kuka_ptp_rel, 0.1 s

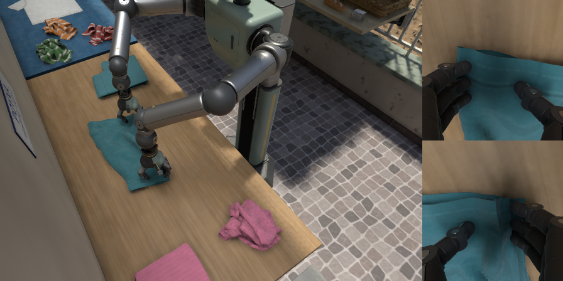R joints 95 26 -117 89 -65 5 -7, 556 -159 860, 0 0 -100, -94 35 0, 44, tips 0 -32 145, 23 30 146, 0 30 147, -23 30 146. L joints 96 23 -122 76 -62 12 -44, 610 189 862, 1 0 -100, 99 -15 1, 53, tips 0 36 144, 23 -34 147, 0 -35 147, -23 -35 146. Torso joints 758. Base. Camera 794 883 1898, -35 -53 -77, -83 56 -1

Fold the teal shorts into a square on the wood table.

R: PTP_REL {A1 0.03, A2 0.03, A3 0.01, A4 0.08, A5 -0.01, A6 -0.03, A7 0.04}
R: GRIP(25.1)
R: SET_thumb({thumb_x 0.0, thumb_y 3.9, thumb_z -0.3})
R: SET_index({index_x 0.0, index_y -3.6, index_z 0.0})
R: SET_middle({middle_x 0.0, middle_y -3.1, middle_z 0.0})
R: SET_ring({ring_x 0.0, ring_y -3.5, ring_z 0.0})
L: PTP_REL {A1 0.03, A2 0.04, A3 0.01, A4 0.10, A5 -0.01, A6 -0.03, A7 0.04}
L: GRIP(34.3)
L: SET_thumb({thumb_x 0.0, thumb_y -3.3, thumb_z 0.4})
L: SET_index({index_x 0.0, index_y 3.5, index_z 0.0})
L: SET_middle({middle_x 0.0, middle_y 3.4, middle_z 0.0})
L: SET_ring({ring_x 0.0, ring_y 3.4, ring_z 0.0})
